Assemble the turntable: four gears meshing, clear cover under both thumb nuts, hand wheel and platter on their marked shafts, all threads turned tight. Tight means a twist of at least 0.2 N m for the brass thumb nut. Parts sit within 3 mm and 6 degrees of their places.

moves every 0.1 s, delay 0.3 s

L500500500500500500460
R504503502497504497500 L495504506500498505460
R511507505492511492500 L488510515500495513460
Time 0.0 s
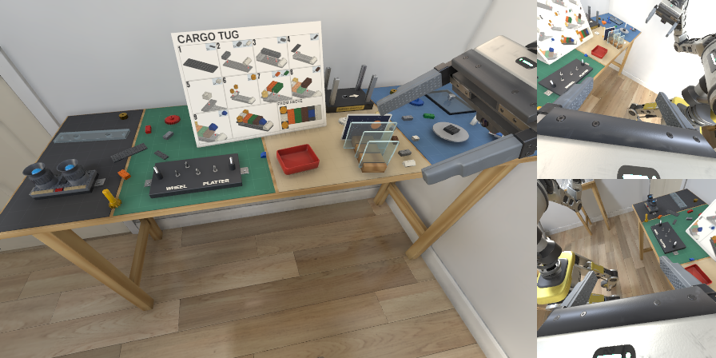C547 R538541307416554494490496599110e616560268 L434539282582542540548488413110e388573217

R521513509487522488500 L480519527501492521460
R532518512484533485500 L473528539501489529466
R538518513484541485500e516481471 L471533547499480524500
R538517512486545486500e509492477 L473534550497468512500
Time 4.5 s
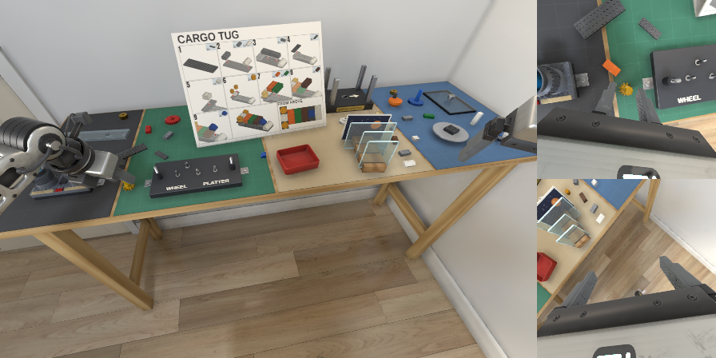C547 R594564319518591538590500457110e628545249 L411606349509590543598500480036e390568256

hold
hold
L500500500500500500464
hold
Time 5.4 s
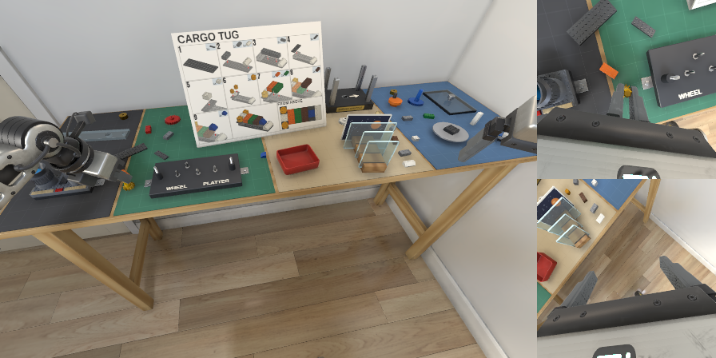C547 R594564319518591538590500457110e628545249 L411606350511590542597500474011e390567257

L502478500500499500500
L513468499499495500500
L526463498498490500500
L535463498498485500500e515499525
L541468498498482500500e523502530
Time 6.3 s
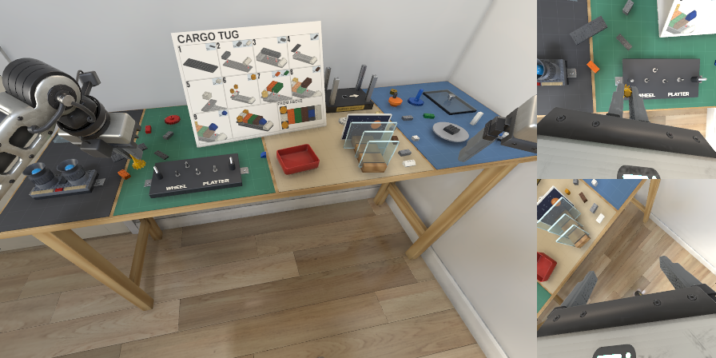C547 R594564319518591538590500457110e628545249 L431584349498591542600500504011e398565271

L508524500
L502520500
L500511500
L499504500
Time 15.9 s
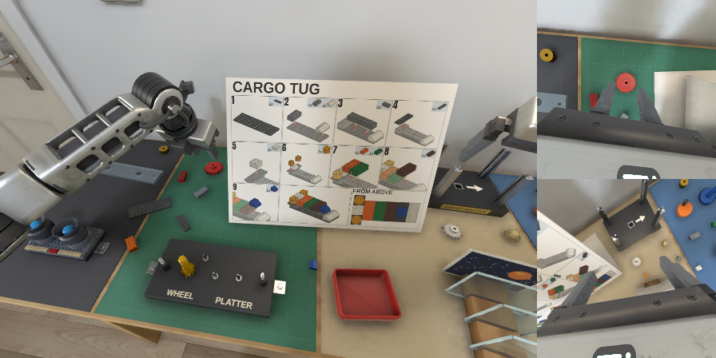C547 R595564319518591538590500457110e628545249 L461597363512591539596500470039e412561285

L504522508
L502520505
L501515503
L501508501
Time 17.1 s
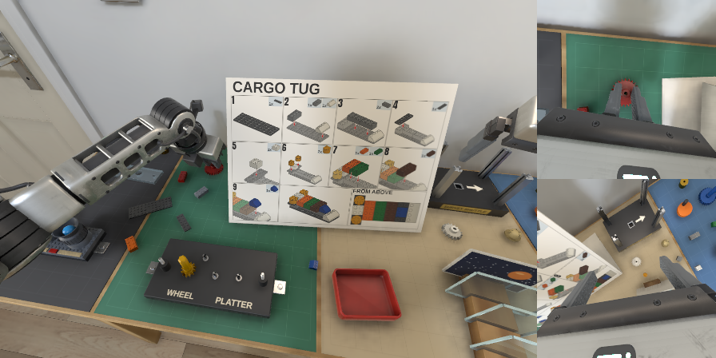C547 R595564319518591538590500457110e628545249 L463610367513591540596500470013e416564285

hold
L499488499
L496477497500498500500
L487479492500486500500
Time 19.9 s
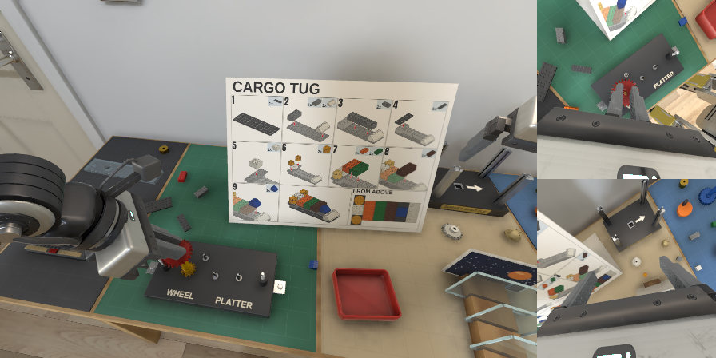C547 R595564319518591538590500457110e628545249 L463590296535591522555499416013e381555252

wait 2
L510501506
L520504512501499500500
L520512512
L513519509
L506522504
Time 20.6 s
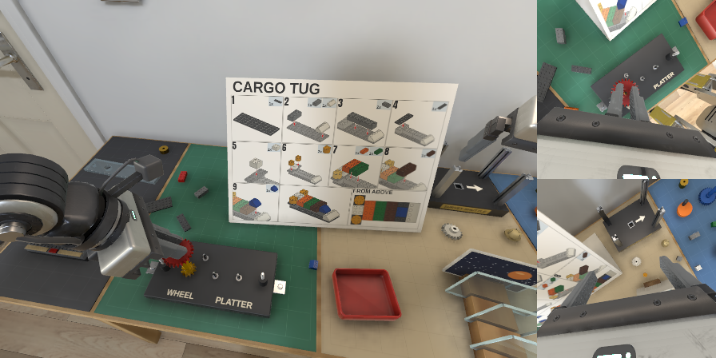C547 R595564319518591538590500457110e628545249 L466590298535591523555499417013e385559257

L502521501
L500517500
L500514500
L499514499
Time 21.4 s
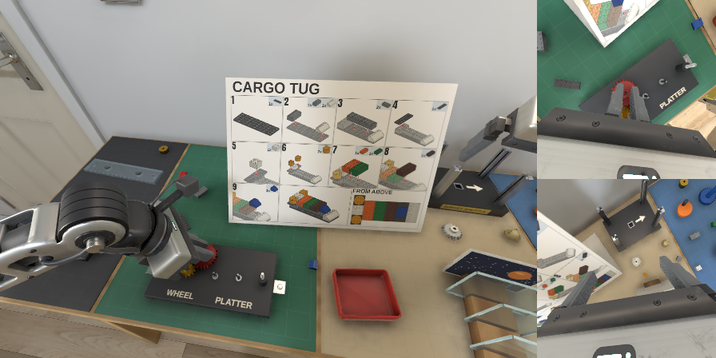C547 R595564319518591538590500457110e628545249 L471605301535591524556500417013e388566255

L499502500499500500514
hold
L500501500500500501500
hold
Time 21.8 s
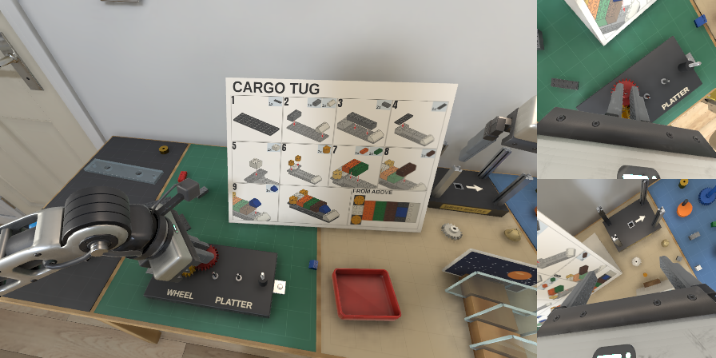C547 R595564319518591538590500457110e628545249 L471606301535590524556500417018e388566255

hold
hold
R502513498500502500460e500504492 L499490499500500500521
R504528497499503500460e498512487 L496479501499498500500
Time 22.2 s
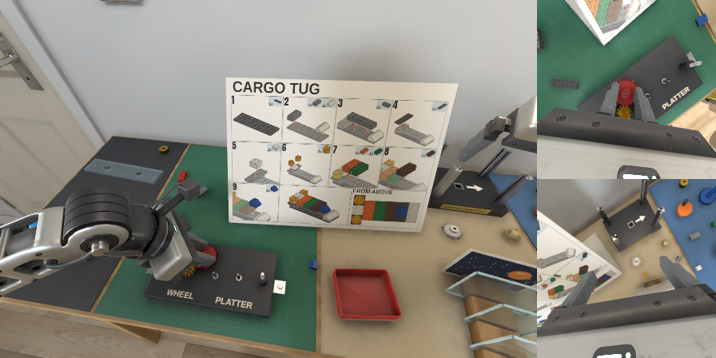C547 R595564319518591538590500457110e628545249 L471606301535591524556500417027e388566255

R506544495499505501460e494523482 L487476513497488501500
R507553494499506501465e491528478 L476480526494477502500
R506549494498506501500 L468488534492469503500
R505539497499504500500 L464496539492464503500
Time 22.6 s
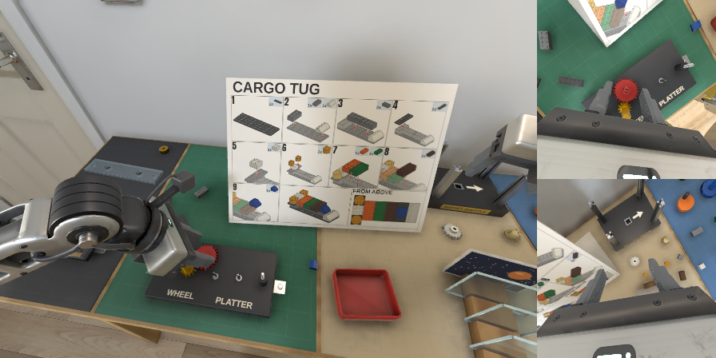C547 R596576318519591536588500452065e627551244 L468599303532591524562499422048e387563257

R504530501500502500500 L461499541493460503500
R503522503 L460499541494457504500
R502512502 L458499541495456505500
L458498541496455505500
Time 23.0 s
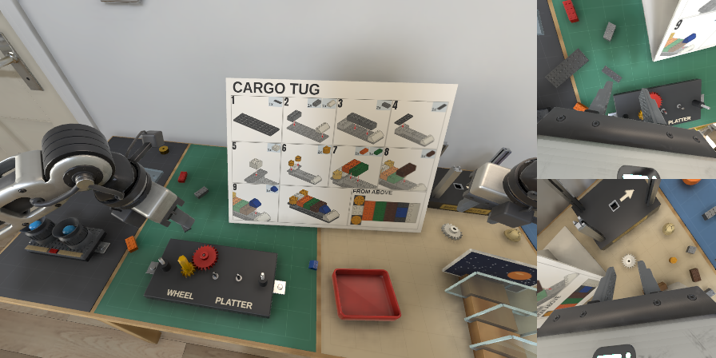C547 R599594316521592534585500447039e624558237 L452596319515595526594495465048e389561262

R500500500 L458498540499455505500
L458498540502455505500
L459498537504455506500
L461498534504456507500e513483523
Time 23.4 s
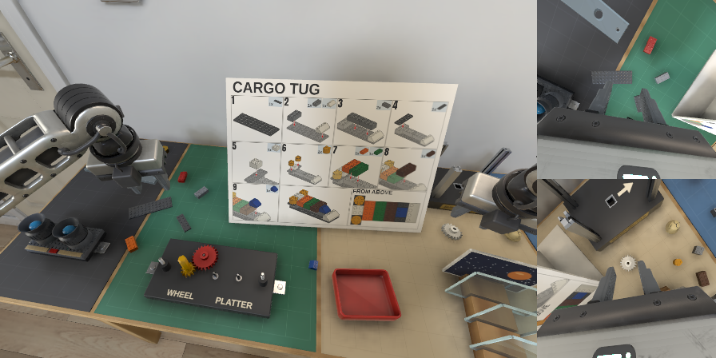C547 R599597317521592534585500447039e623559237 L434595337491597521594501533048e395560271

L462498534506458507500e513477524
L462497533507461507500e518482523
L470502525506470506500e517486518
L479506517505480505500e513491512
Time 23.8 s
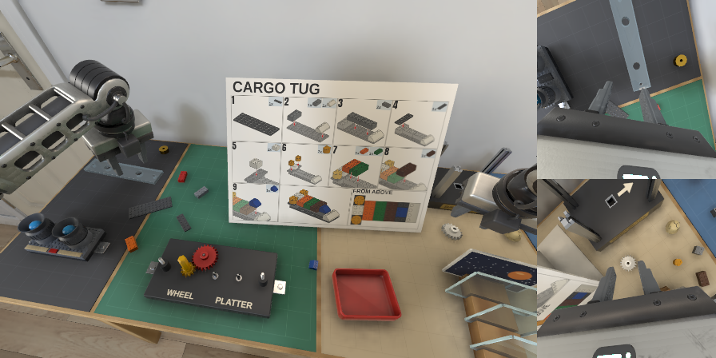C547 R599597317521592534585500447039e623559237 L416594353470594514552504585048e401553281

L487511510504490503500e508498507
L492515505
L497511501
L499504500
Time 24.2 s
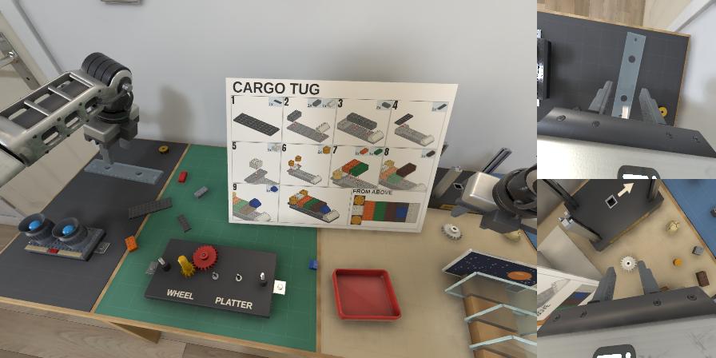C547 R599597317521592534585500447039e623559237 L405597361460591508520500598048e407550287

hold
hold
R502508502
R504517505
R504522506
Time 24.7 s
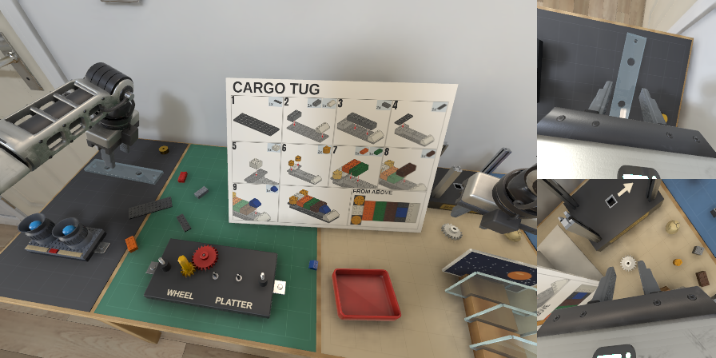C547 R599597317521592534585500447039e623559237 L404600361460591509521500598048e407551287

R503522505
R502519503
R501515502
R500509501
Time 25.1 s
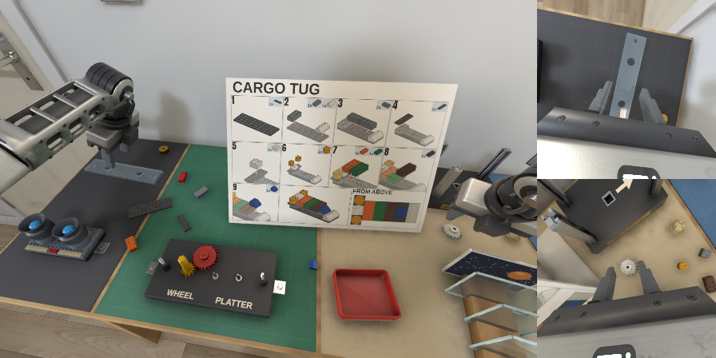C547 R601605319521592533585500447039e623561237 L404600361460591509521500598048e407551287

hold
hold
hold
R500500499500500500461
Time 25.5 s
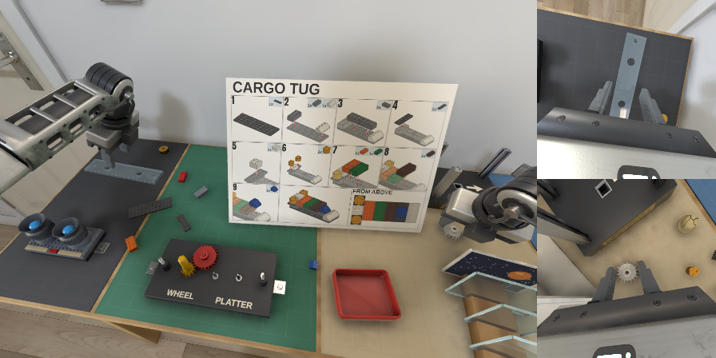C547 R601610320521592534585500447039e622562237 L404600361460591509521500598048e407551287

hold
hold
hold
hold
hold
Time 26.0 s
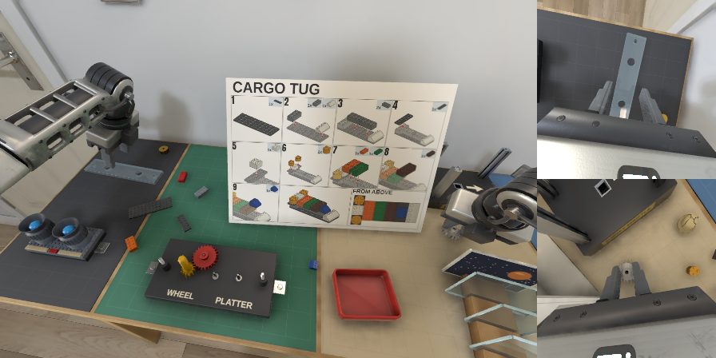C547 R601610319521592534585500447013e622562236 L404600361460591509521500598048e407551287

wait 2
R499488500
R495477499499499500500
R477474492493494503500
R459476484487488506500e508483524
R454480482486486506500e507482529
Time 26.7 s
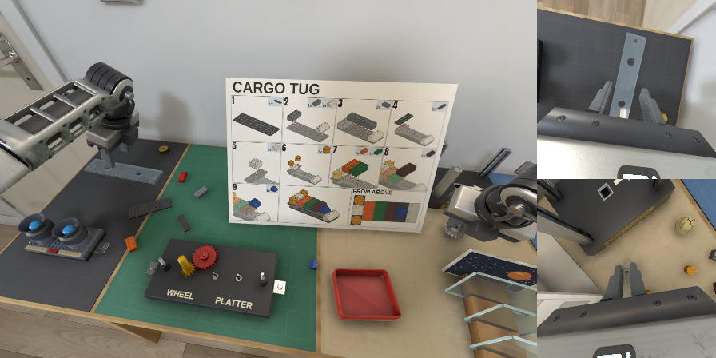C547 R600605319521592533585500447013e623561237 L404600361460591509521500598048e407551287

R455485482486486506500e506480531
R455489483487485506500
R454492486489482504500
R451493488491480503500
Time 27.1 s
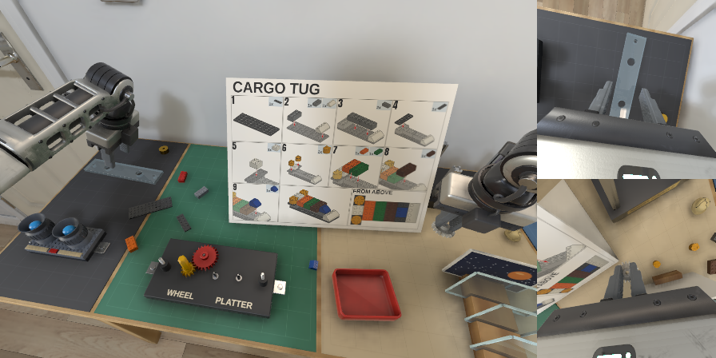C547 R581596312508598517594498465013e625553250 L404599361460591509521500598048e407550287

R447494488491478502500e473523544
R442495488491475502500e471510551
R441495488495474501500e469500552
R441496488498474501500e467494550
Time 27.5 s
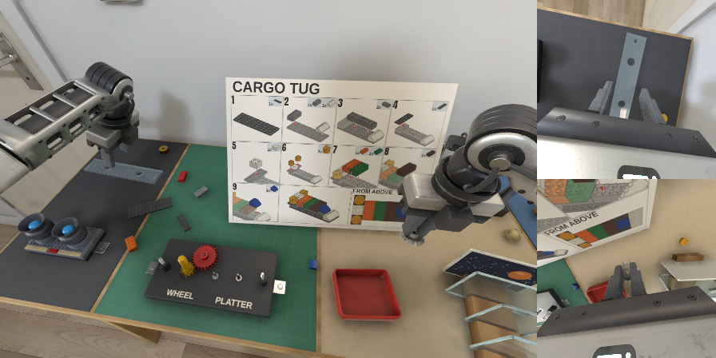C547 R560593305501600503600499495013e616562267 L404599361460591509521500598048e407550287

R441496487501474502500e464489548
R441495487503474503500e461483546
R440495486505474505500e459478542
R440496486507475507500e457474537
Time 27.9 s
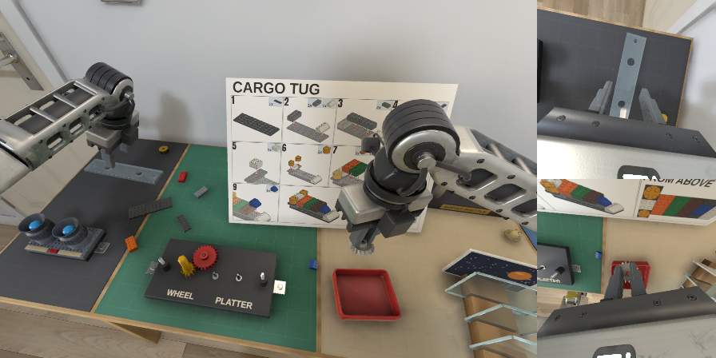C547 R534591299500600499594500535013e601560289 L404600361460591509521500598048e407551287

R439497487510477509500e454485528
R437498488511478512500e454498518
R439500490511479515500
R445503493512481516500
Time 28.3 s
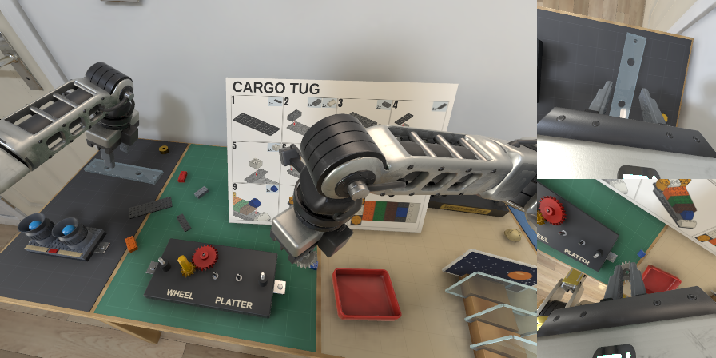C547 R508589293491599509573500568013e580551306 L404599361460591509521500598048e407550287

R459508495509488512500
R474514497504494507500
R487518499
R495519500
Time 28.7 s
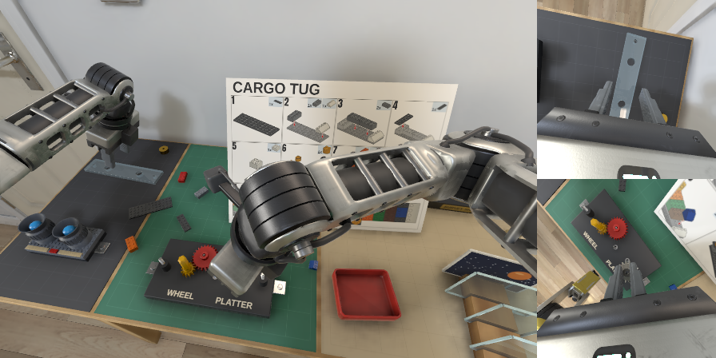C547 R485591289469593520553499585013e566555308 L404600361460591509521500598048e407551287

R498512500
R500504500
hold
R500500500
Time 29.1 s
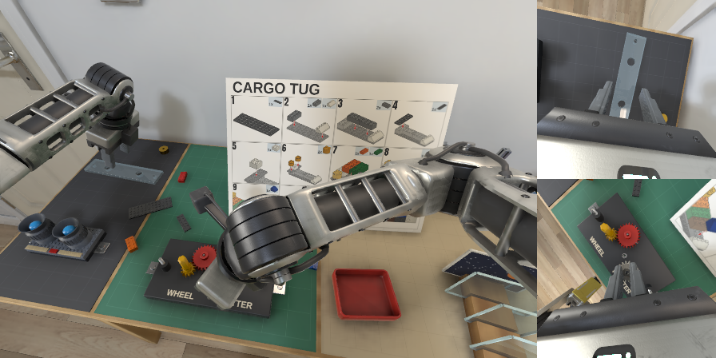C547 R481598289466592520551500586013e565559306 L404600361460591509521500598048e407551287

hold
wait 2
R490501504500498500500
R481503508500496500500
R482506508
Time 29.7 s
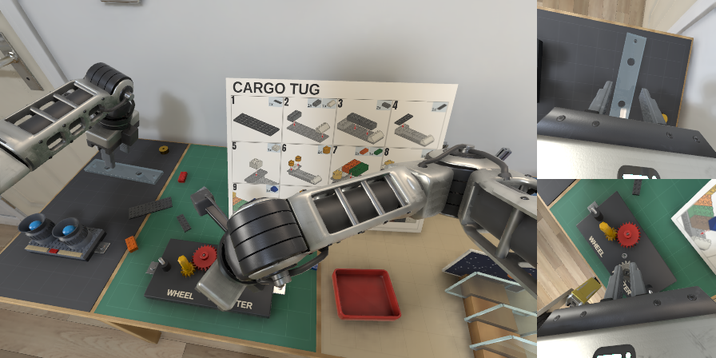C547 R482598289466592520551500586013e566559306 L404600361460591509521500598048e407551287

R489509505501498501500
R495511502
R499511501
R500511500
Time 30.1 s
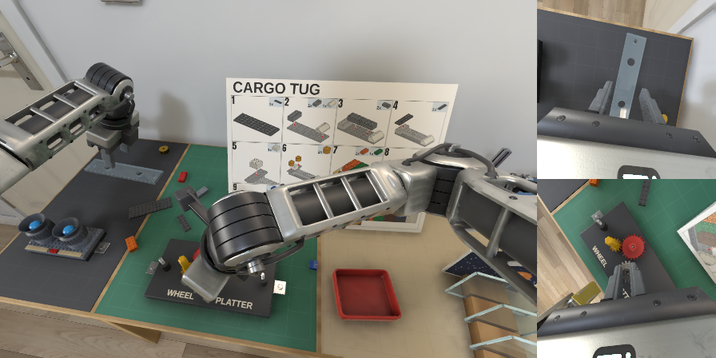C547 R475601292465592519547500588013e561559306 L404600361460591509521500598048e407551287

R500511500
R500506500
R500502500
hold
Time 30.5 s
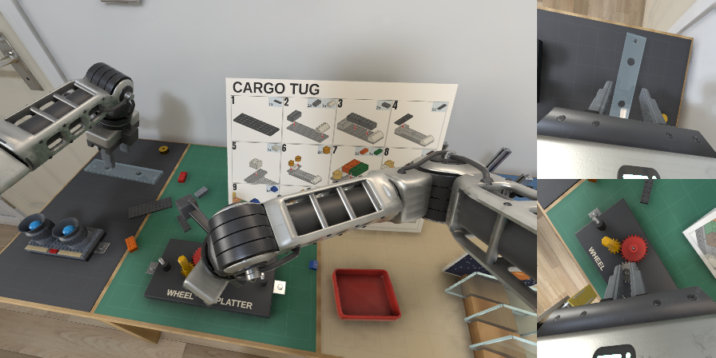C547 R474606292465592519547500588013e562562305 L404600361460591509521500598048e407551287

hold
R500502500499500499514
hold
R500501500500500500500
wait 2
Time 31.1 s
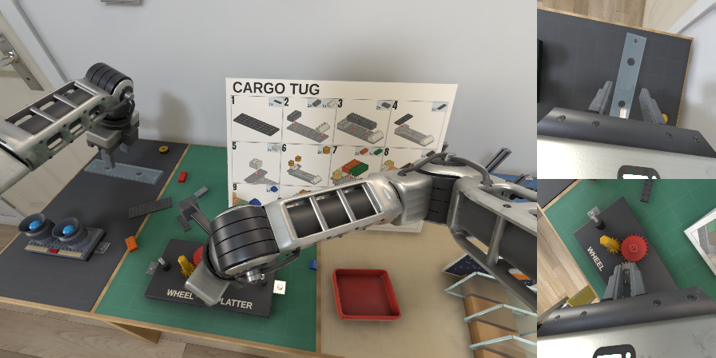C547 R474606292465592518547500588027e562562305 L404600361460591509521500598048e407551287

hold
R502490500500500500509
R508479502500501500500
R525475512500508500500
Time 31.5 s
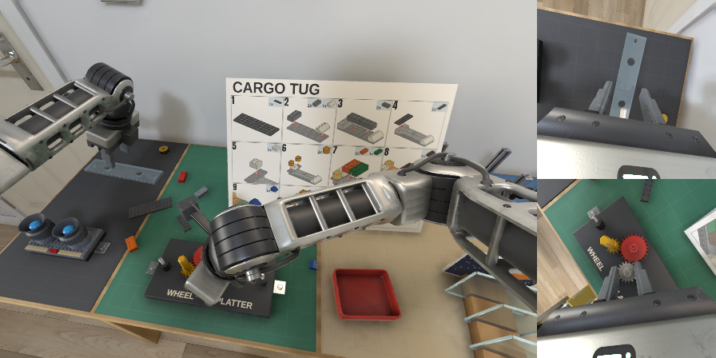C547 R474606292465592519547500588027e562562305 L404600361460591509521500598048e407551287

R542479522500516500500
R551482529500519500500
R553485530500520500500
R554487530500520500500e549484485
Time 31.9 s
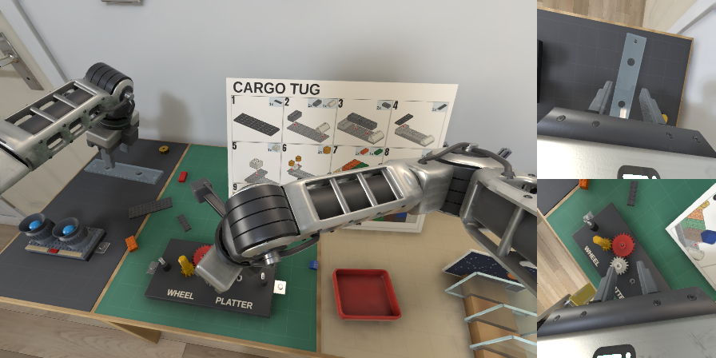C547 R485597298467592523557500582036e571557306 L404600361460591509521500598048e407551287

R554487530500519499500e548480483
R554486530500518499500
R555487528500518500500
R557487523501518500500
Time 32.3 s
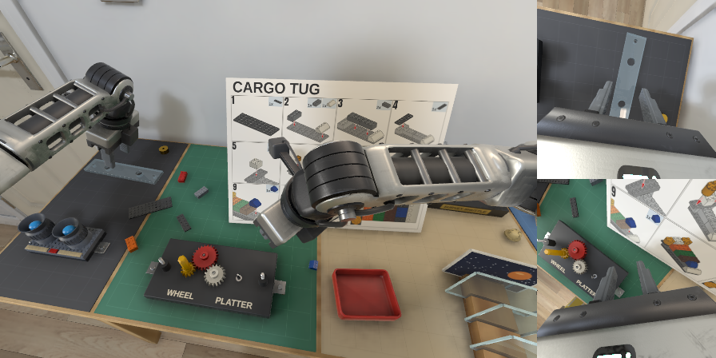C547 R509590311475592532579500561036e594550300 L404599361460591509521500598048e407550287

R558487519501519499500
R559487515500519499500
R561488511500518500500
R562487506501519500500
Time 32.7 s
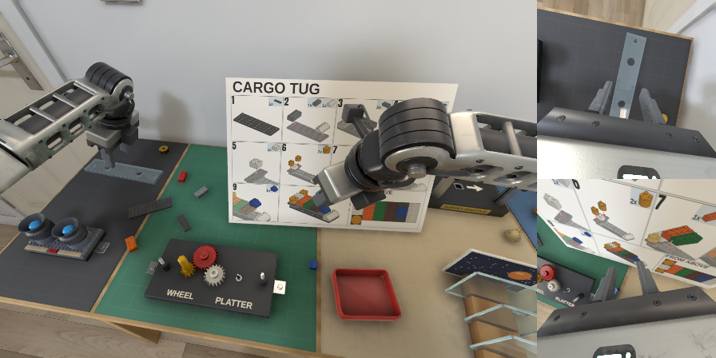C547 R534584322485591538593500536036e612542286 L404599361460591509521500598048e407550287

R562487503500519499500
R561488501500519500500
R562489501500520500500
R562492503500519499500
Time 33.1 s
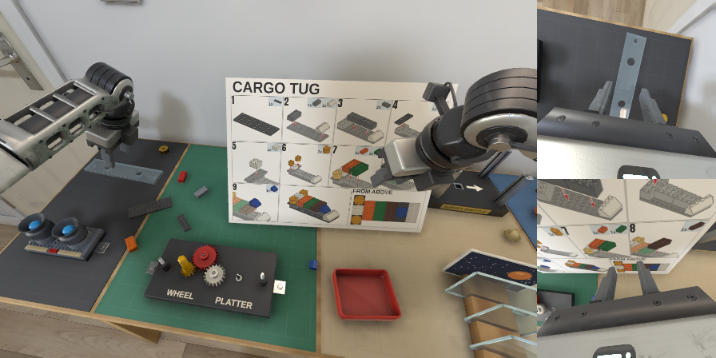C547 R561578326497591541600500508036e625534267 L404599361460591509521500598048e407551287

R562496506501518499500
R563498508501518500500
R563499508500518500500
R563500506500517499500e502498486
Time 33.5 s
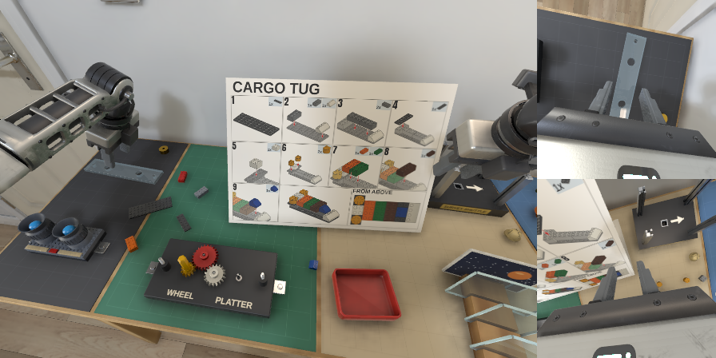C547 R589574327509591541598500479036e630526249 L404599361460591509521500598048e407550287

R563500504500517499500e500498488
R562501502501517500500e500496491
R562504498500516499500e500497493
R561508495500516499500
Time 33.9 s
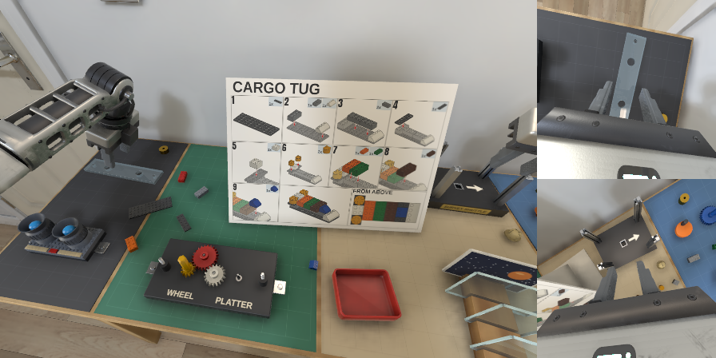C547 R617574331519591537589500454036e630523242 L404599361460591509521500598048e407550287

R561512493500516499500
R560516491501515499500
R557518489501515499500
R552519489500515500500
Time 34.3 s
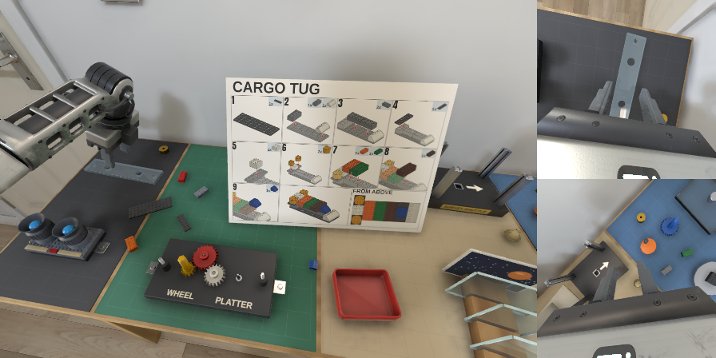C547 R645578329528591531574500433036e630522240 L404599361460591509521500598048e407550287

R545519491500514500500
R535517494500510499500
R524515497
R515517499
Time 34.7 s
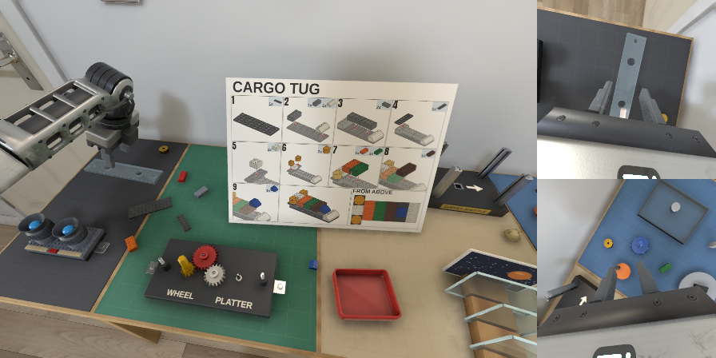C547 R669586324535591524557500418036e630523243 L404599361460591509521500598048e407550287

R509517501
R504511502
hold
hold
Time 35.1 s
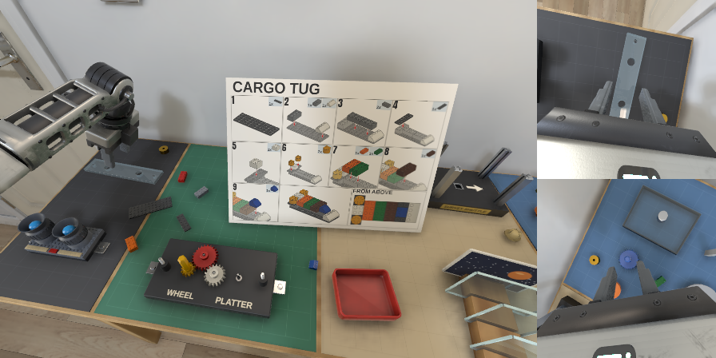C547 R677593324536590523554500416036e630525246 L404599361460591509521500598048e407550287

hold
hold
R504508502500504500500
R507516504501507500500
R508521505500507500500
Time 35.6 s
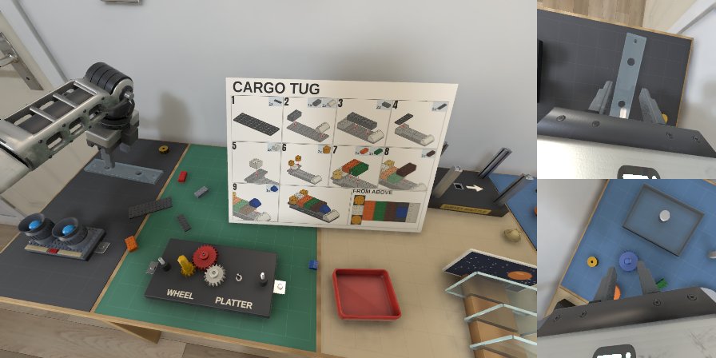C547 R677594324536590523554500416036e630526247 L404599361460591509521500598048e407550287

R508522504500507500500
R504520503
R502515501
R501508500
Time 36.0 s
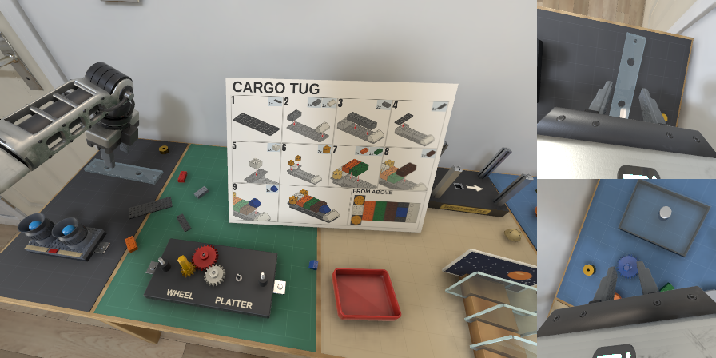C547 R680602326538590519545500411036e629530254 L404599361460591509521500598048e407550287

hold
hold
hold
R500500500500500500464
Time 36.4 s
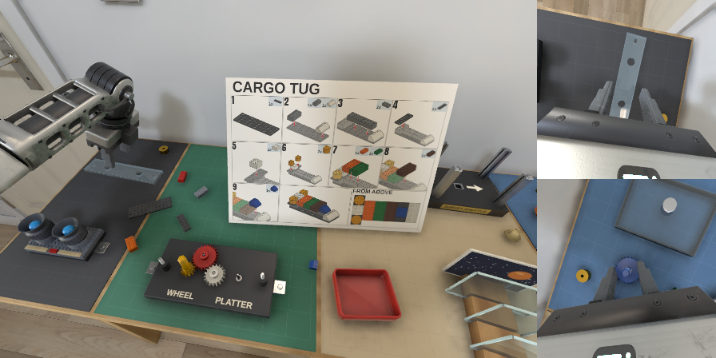C547 R681607326538590519544500410036e629532255 L404599361460591509521500598048e407550287

hold
hold
hold
hold
hold
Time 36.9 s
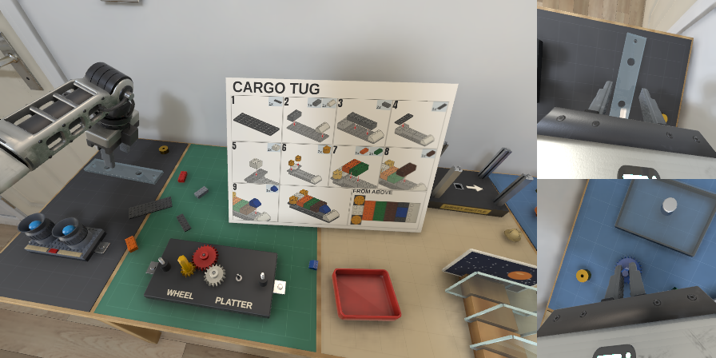C547 R681607326538590519544500410011e629532255 L404599361460591509521500598048e407550287

R499487501
R497473501
R488460502500499500500
R477453505500496500500
R465454507500491500500
R455459510500486501500
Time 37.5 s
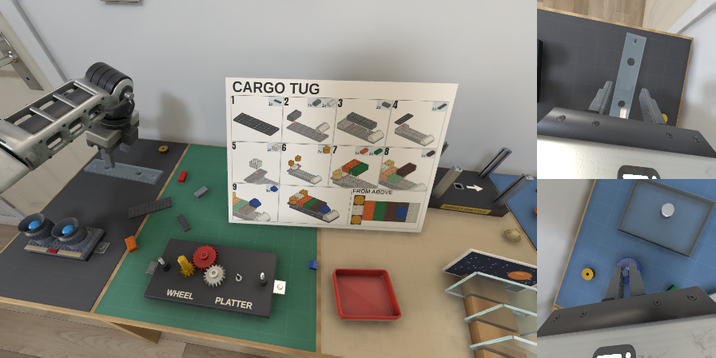C547 R680599326538590519545500411011e630528252 L404599361460591509521500598048e407550287

R449465511500485501500
R445470511500485500500
R443474509500485500500e501501497
R441478508499484501500
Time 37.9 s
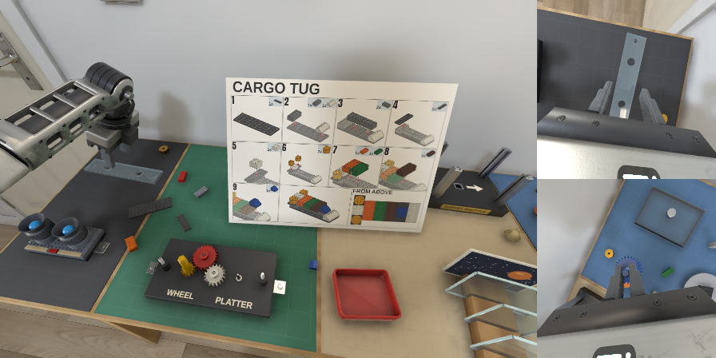C547 R663579330535590525558500419011e630524245 L404599361460591509521500598048e407550287

R438485505499484501500
R436491502500483501500
R436493499500483501500
R436495496500483501500
